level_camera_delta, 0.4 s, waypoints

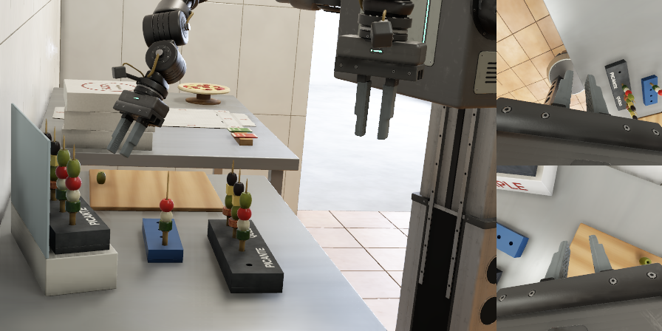R -237 367 1559, -37 83 -41, -74 0 67, 31. L 183 191 1039, 0 100 0, -91 0 42, 20. Camera 490, 2 24 97, 100 -7 0

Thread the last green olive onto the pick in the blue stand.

R443561626505495495500 L500500500
